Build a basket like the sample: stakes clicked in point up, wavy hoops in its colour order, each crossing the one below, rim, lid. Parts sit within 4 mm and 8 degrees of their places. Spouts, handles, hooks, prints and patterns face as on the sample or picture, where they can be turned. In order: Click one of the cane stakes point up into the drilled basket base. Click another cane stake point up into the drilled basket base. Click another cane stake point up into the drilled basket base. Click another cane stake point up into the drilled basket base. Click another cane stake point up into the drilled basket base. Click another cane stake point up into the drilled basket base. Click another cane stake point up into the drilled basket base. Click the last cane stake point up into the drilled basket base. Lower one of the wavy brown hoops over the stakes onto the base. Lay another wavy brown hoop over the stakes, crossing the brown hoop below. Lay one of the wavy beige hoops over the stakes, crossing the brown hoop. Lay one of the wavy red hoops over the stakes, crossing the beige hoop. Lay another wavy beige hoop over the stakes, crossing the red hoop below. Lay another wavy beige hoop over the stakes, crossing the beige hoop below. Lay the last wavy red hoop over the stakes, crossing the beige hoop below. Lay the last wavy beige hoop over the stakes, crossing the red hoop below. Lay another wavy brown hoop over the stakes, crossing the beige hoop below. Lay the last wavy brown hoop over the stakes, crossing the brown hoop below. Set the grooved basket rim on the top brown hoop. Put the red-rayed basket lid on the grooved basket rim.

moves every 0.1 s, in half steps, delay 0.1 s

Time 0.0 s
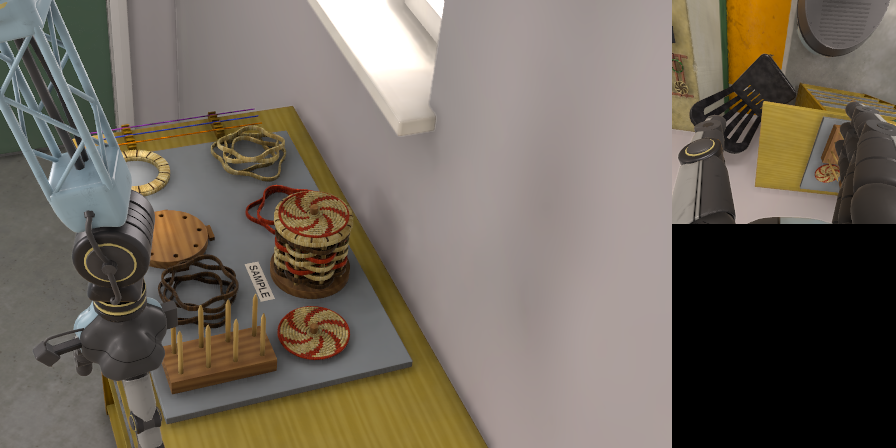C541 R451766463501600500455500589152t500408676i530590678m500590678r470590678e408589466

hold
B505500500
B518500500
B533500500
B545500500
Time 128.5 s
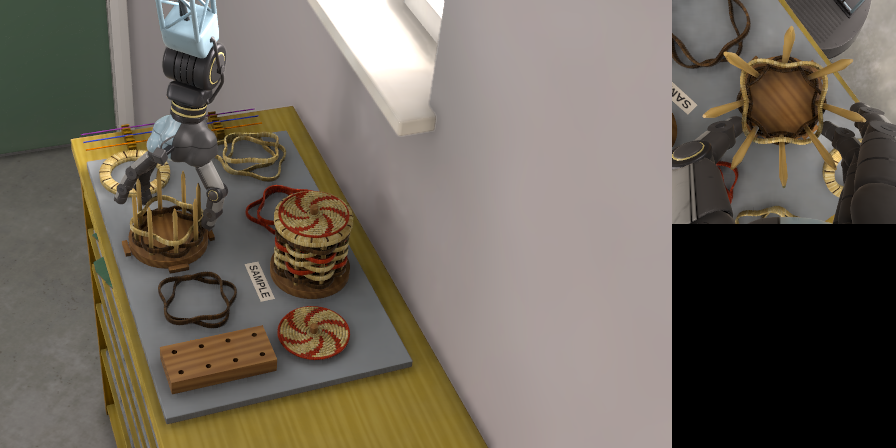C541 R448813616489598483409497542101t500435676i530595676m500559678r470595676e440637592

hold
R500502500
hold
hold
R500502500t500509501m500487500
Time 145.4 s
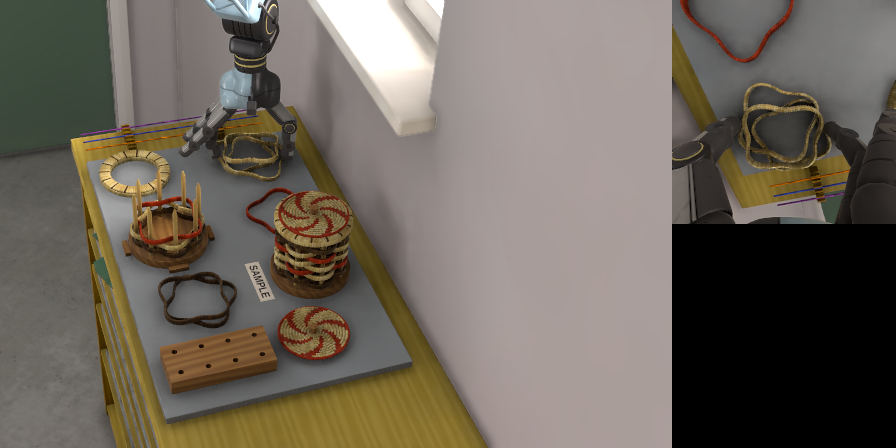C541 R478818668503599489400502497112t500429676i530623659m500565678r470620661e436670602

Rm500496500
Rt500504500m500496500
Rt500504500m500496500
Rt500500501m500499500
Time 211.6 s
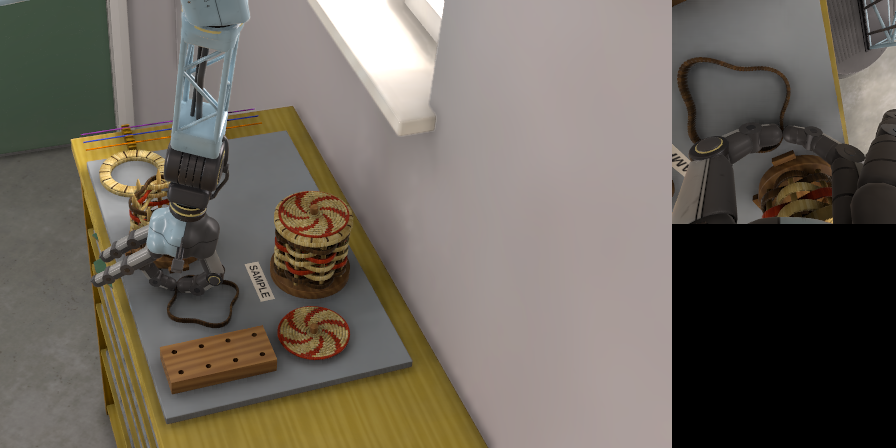C541 R451826578486599501401486507000t500485657i530624658m500508660r470624657e463645551

Rt500513493i500493506m500480487r500493506
Ri500492506r500492506
Rt500514492i500492506r500492506
R496498502i500492506m500481487r500492506
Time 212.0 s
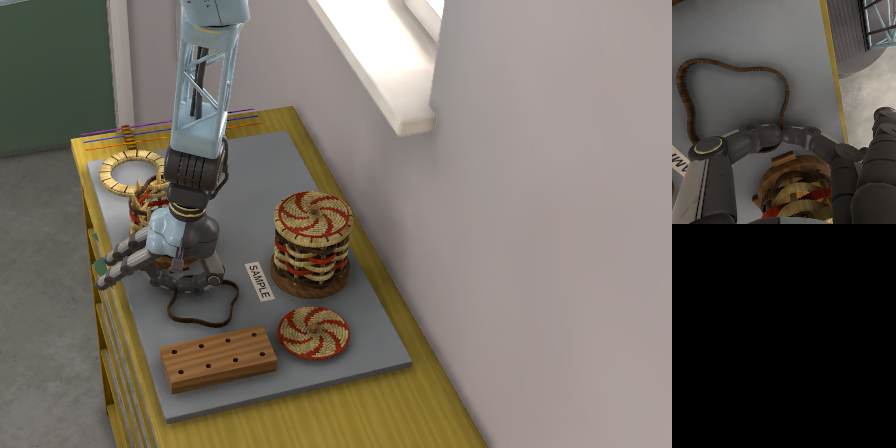C541 R451826578486599501401486507000t500485657i530615665m500506659r470615665e463645552

R496480500i500492505r500492505
R497456499i500492505r500492505
R500426500i500492505r500492505
R501404502500498500500i500492505r500492505
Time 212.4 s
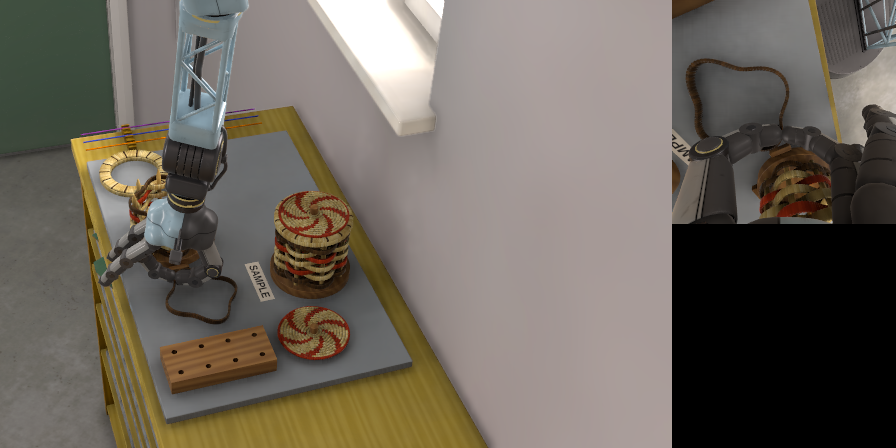C541 R450817578486599501401486507000t500486658i530605671m500506659r470605672e462637549

R495394507499488498500i500492504
R485396519498476496500
R474406541498470496500
R463420558498468496500i500497501
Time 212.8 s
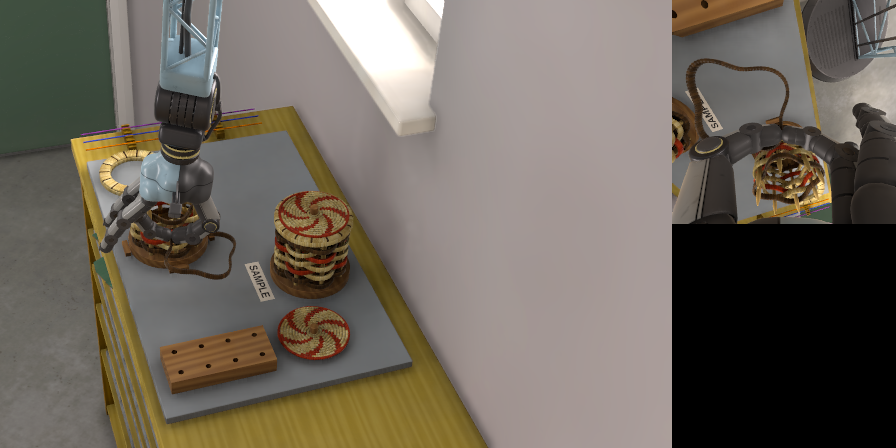C541 R447795582489599499401489493000t500486658i530597675m500506659r470599675e455617547

R450440573497468495500
R443458582499468494500
R442480587499468494500
R447496580500472496500
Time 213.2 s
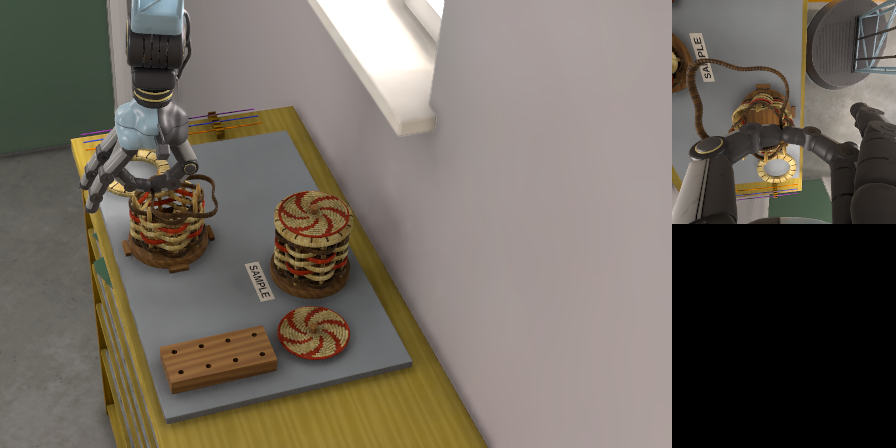C541 R436785599494600496405493469000t500486658i530595676m500506659r470599675e445608563

R462512556500478496500
R476522533501484497500
R488516515
hold
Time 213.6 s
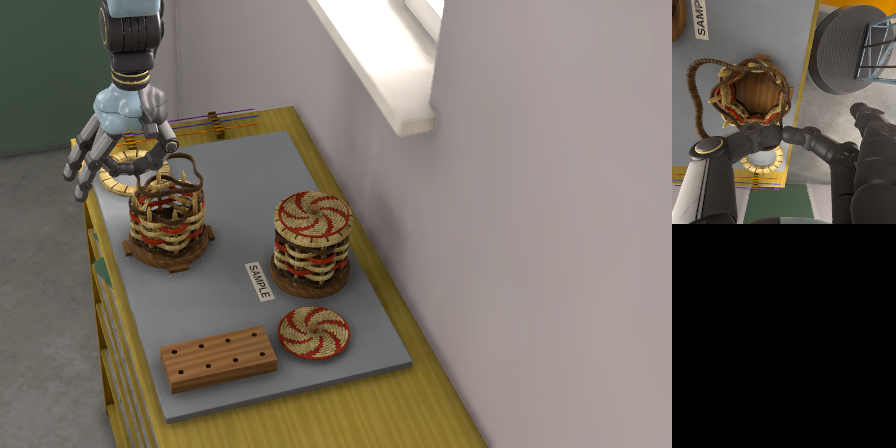C541 R430789608497600495409495458000t500486658i530595676m500506659r470599675e440610574

R502500499
hold
hold
R499508498502500499500m500481488
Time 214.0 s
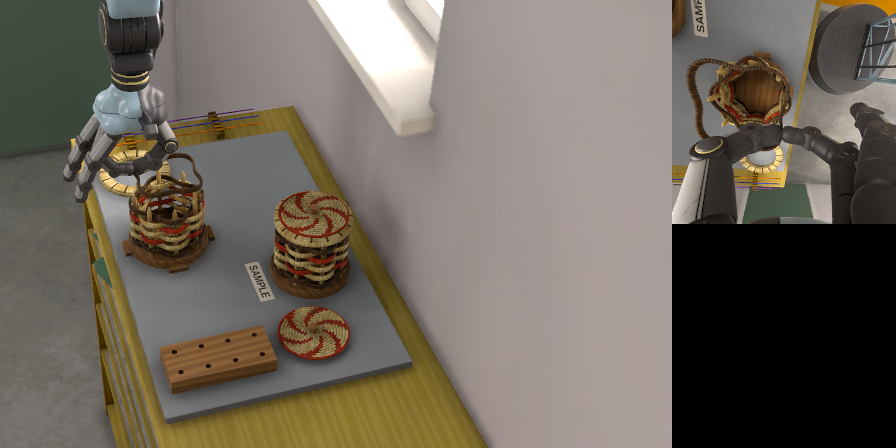C541 R430789608497600496409495458000t500486658i530595676m500506659r470599675e440610574

R499514498504498498500
R499518498504498498500
R500518500504500498500
R501518497504500498500
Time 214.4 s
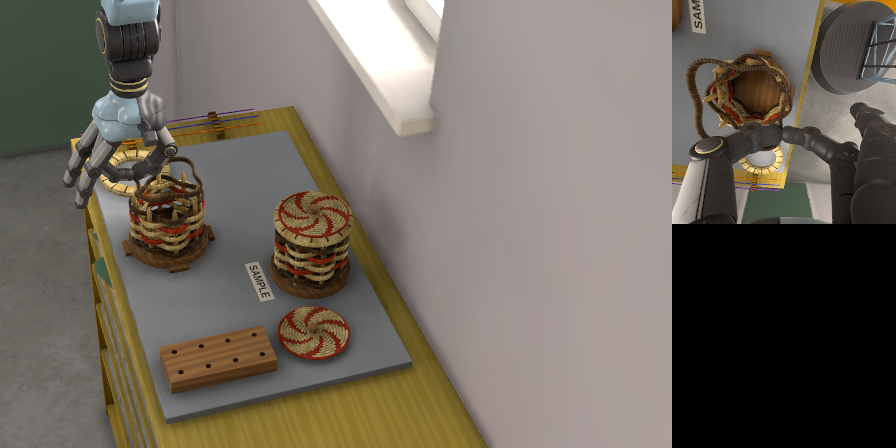C541 R430792608498600498410497457000t500486658i530595676m500506660r470599675e438612580

R499516498
R498518501502498499500
R500520500
R500522500502500499500
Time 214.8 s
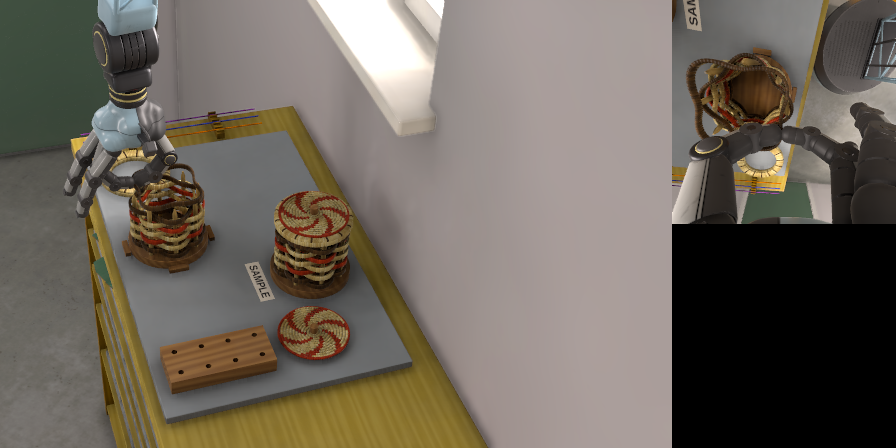C541 R430797608499600500410498456000t500486658i530595676m500506660r470599675e435614586

R499520498
R499512498
hold
hold
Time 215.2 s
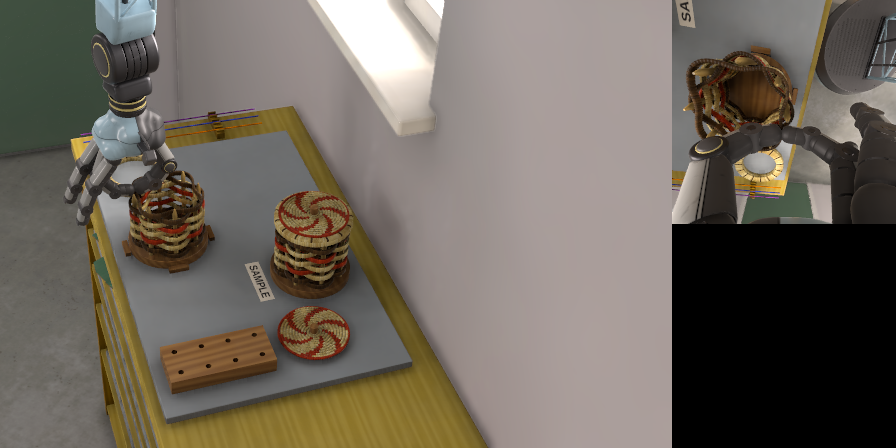C541 R430799608499600500410499457000t500486658i530595676m500506660r470599675e432616591

hold
Rt500511493m500486492
R501502502t500504498m500495498
Rt500499500m500500501
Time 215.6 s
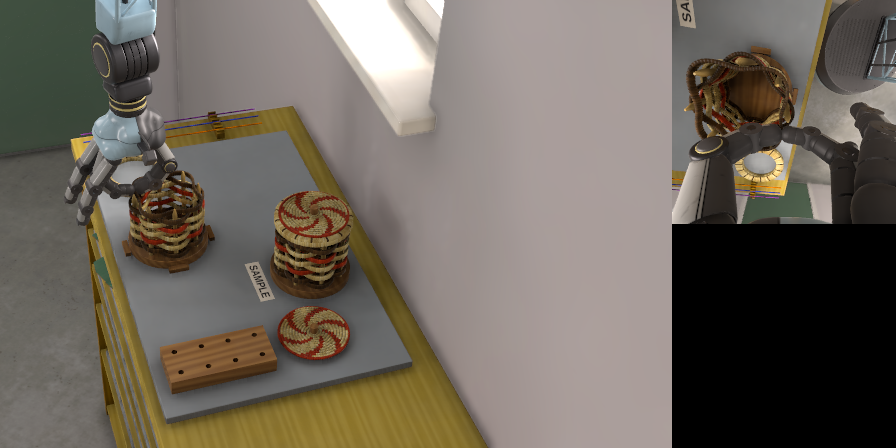C541 R430799608499600500410499457000t500486658i530595676m500506660r470599675e432616591

Rm500501500
Rt500498500
R499498498m500502499
R500486500t500496500m500504500
R497474504t500494500i500510495m500509500r500508495
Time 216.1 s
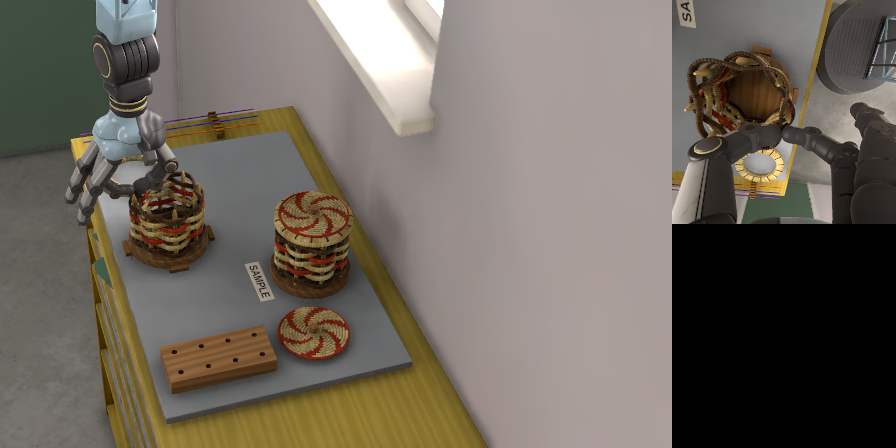C541 R430799608499600500410499457001t500484658i530595676m500508660r470599675e432615590

R490474516t500491500i500519489m500512500r500514491
R482484534t500490501i500520488m500513500r500519487
R471498561498500501500t500490501i500518488m500511500r500515489
R462510579t500494501i500511492r500511491
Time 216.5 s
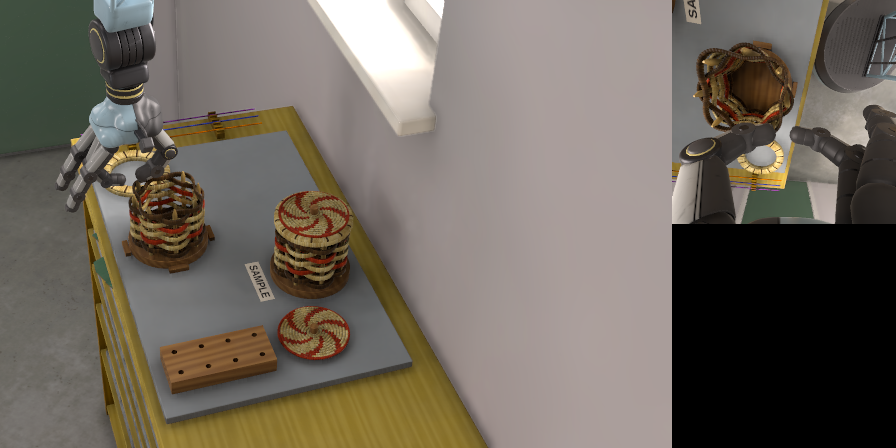C541 R428794613499600500410499457023t500474658i530614665m500521660r470615665e434614587

R457522586499500503500t500498500i500507494r500507494
R456528589499500503500t500500499i500503497
R459538585499500503500i500505496
R460546582i500503497r500501499
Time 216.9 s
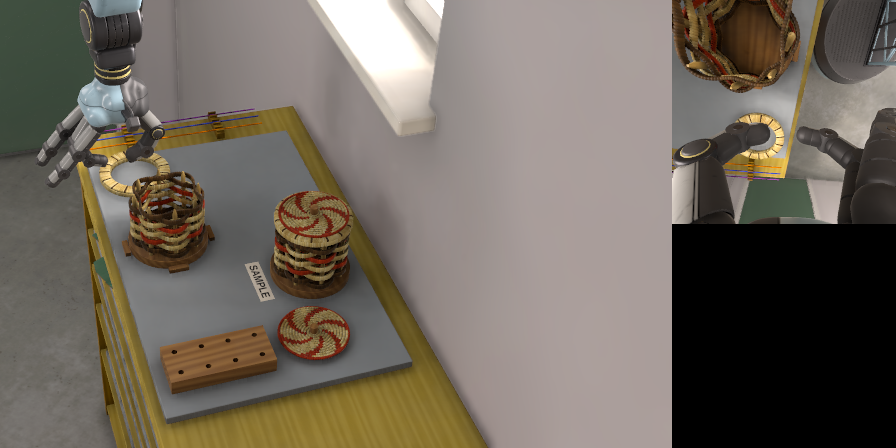C541 R419799632497600498410497457032t500471658i530621661m500526660r470623658e433625594

R465554575501500502500i500503497
R470560563501500502500
R482556539
R491542518500500500500
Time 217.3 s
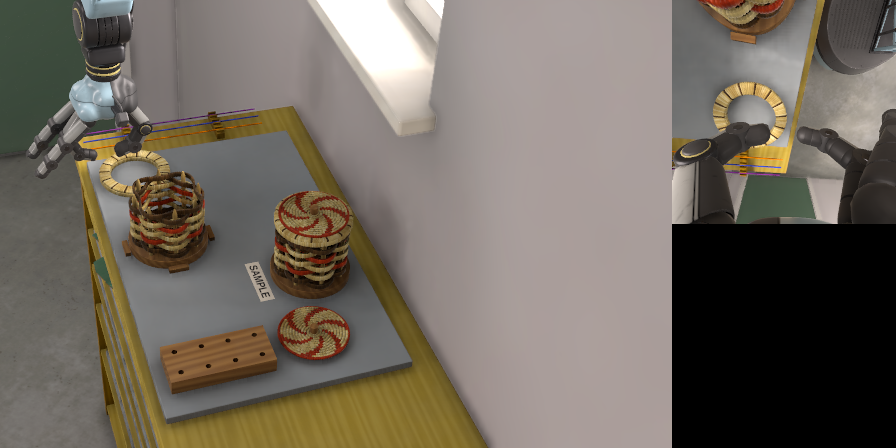C541 R411812647495600498410495457032t500471658i530624657m500526660r470624657e431639603

R497522506
hold
hold
hold
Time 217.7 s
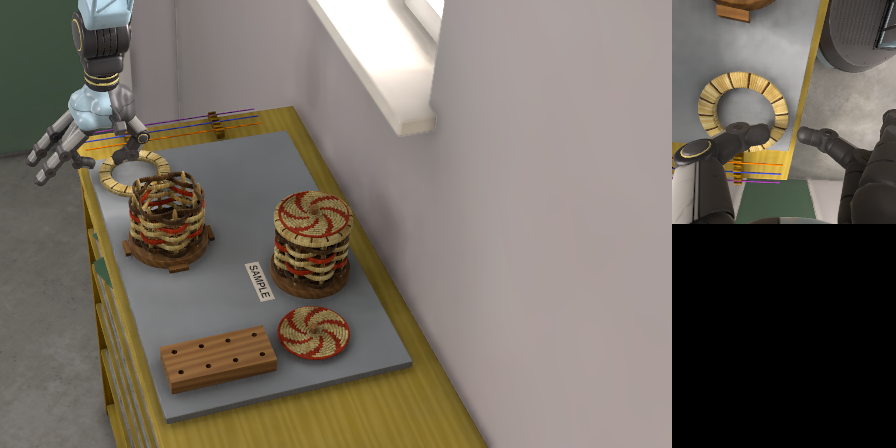C541 R410816648496600497410495457032t500471658i530624657m500526660r470624657e430642604

hold
R500520500
R500538500501500502500
R500544500
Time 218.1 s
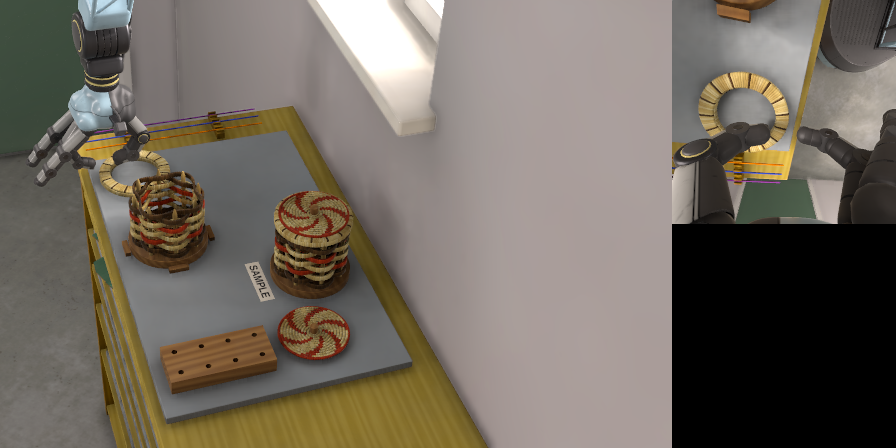C541 R410820648495600498410495457032t500471658i530624657m500526660r470624657e431646605

R502536499
R500528500
R500520500
hold
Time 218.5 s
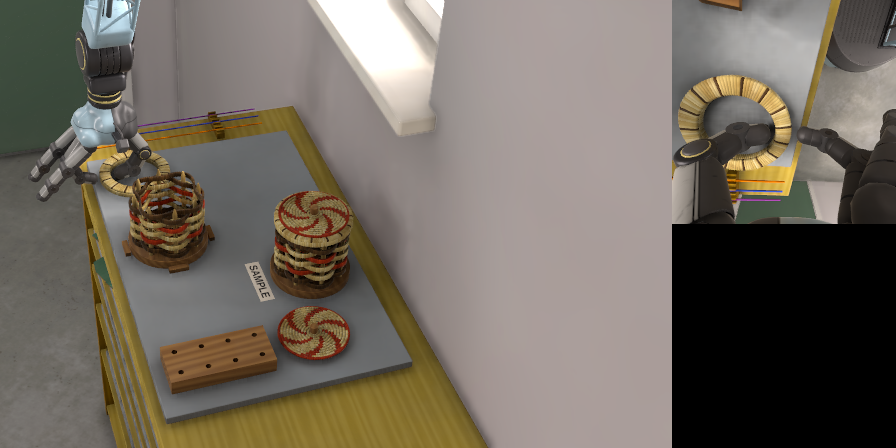C541 R411826648495600498410494457032t500471657i530624657m500526660r470624657e431651606

hold
R499504498t500501501m500499500
Rt500504501m500495500
R499502498
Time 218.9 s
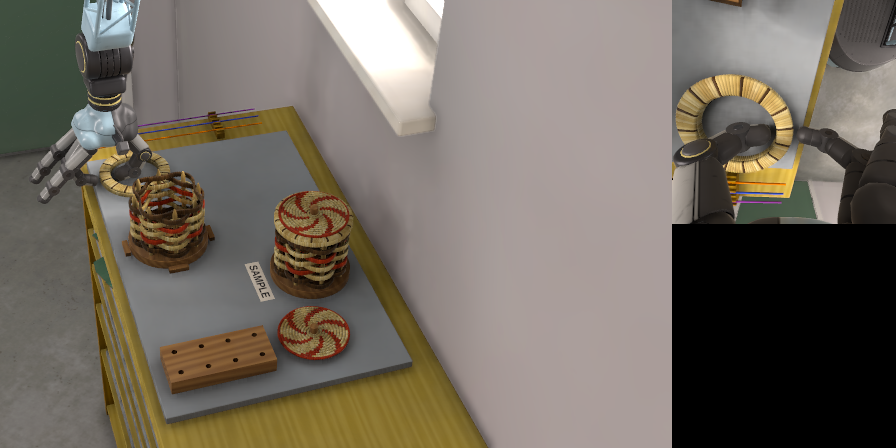C541 R411826649495600498410495457030t500472657i530624657m500526660r470624657e430651607

Rm500495500
Rt500503501m500495500
Rt500503501
Rt500504500m500495500
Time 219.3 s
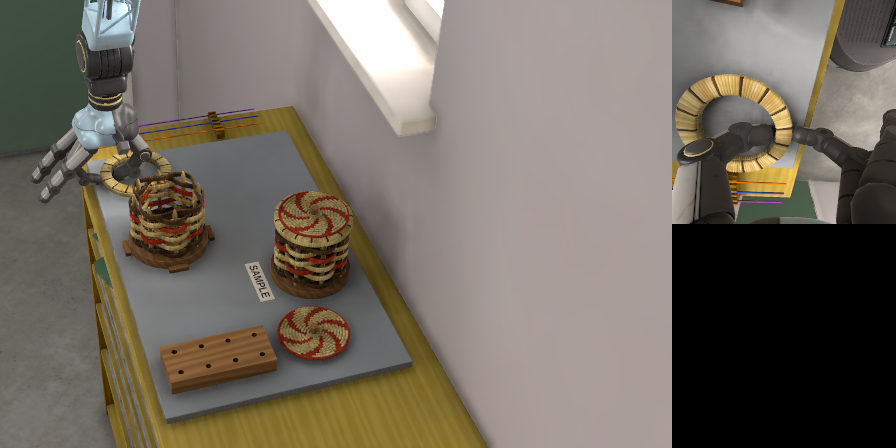C541 R411826649495600498410495457021t500474658i530624657m500519660r470624657e430651607

Rt500504500m500495500
Rt500505500m500495500
Rt500502499i500499501m500497498r500499501
Rt500505497i500493506m500492495r500495504
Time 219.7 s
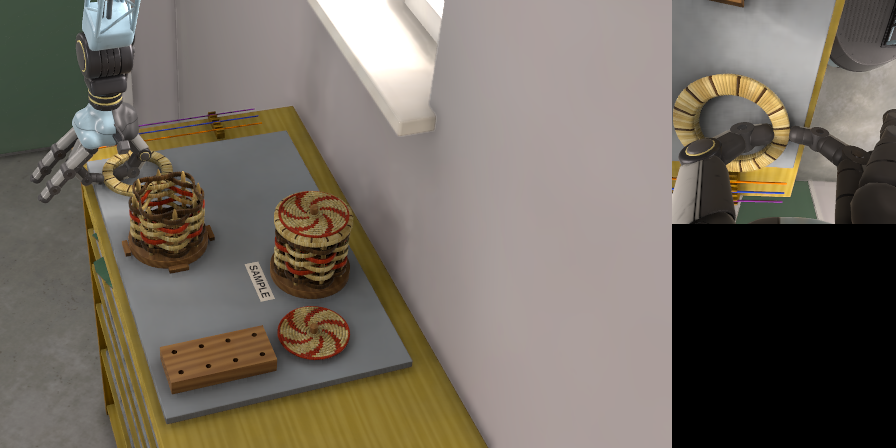C541 R411826649495600498410495457016t500476658i530624657m500516660r470624657e430651607

Rt500508496m500488493r500493506
Ri500492506m500489494r500492506
Rt500509497i500492506m500488494r500492506
R499500498i500492506r500492506
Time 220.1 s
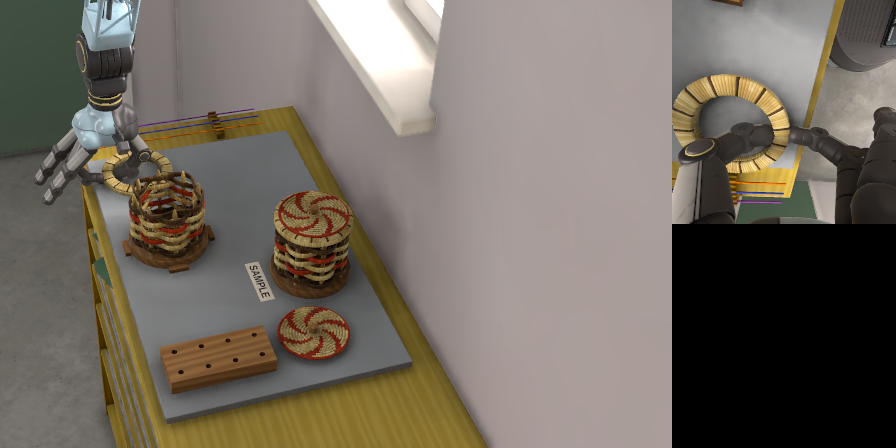C541 R411826649495600498410495457015t500477657i530615665m500515659r470615664e430651607

R498482496i500492505r500492505
R498460496i500492505r500492505
R503430492500498500500i500492505m500487494r500492505e510440477
R508412485500496500500i500492505r500492505e514422466
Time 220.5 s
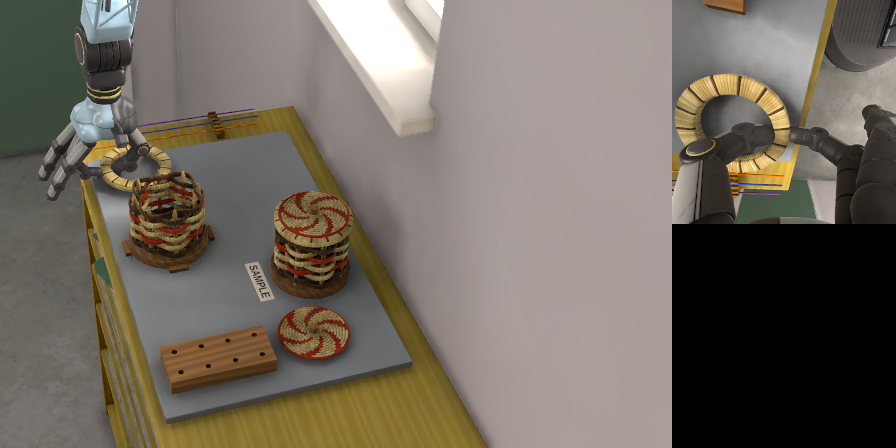C541 R411815647495600498410495456014t500477657i530604672m500515659r470605671e431644604

R516406469500496500500i500492504r500492504e513412457
R521412455499496498500i500495502r500491504e514414450
R527422439499496498500
R532434427500496500500i500497501
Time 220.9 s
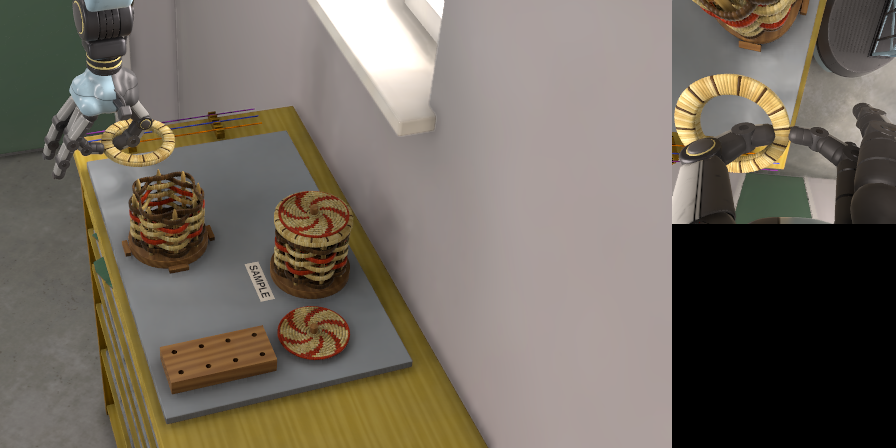C541 R415799639497600498412496453014t500477657i530598675m500515659r470596675e433625595

R537448420500496500500
R540460413500496500500
R542474408500496500500
R541486406500496500500
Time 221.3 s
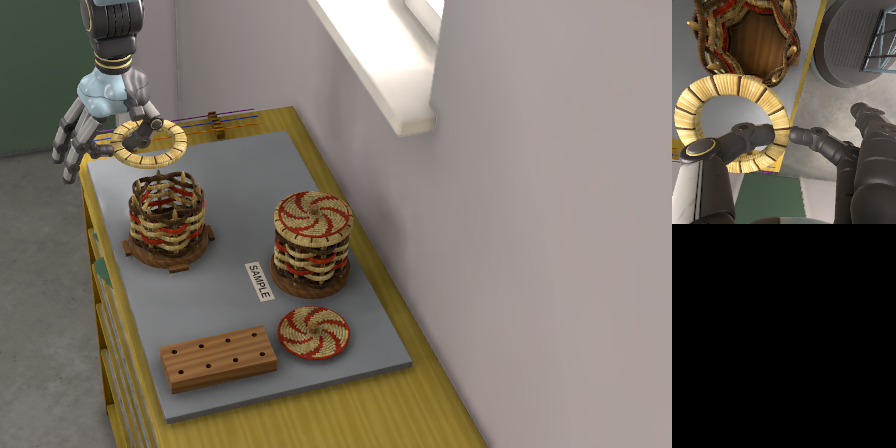C541 R424790620497600499413497451014t500477657i530595676m500515659r470595676e436612582

R541500406500496500500
R537510415499496498500
R527520439
R515524465
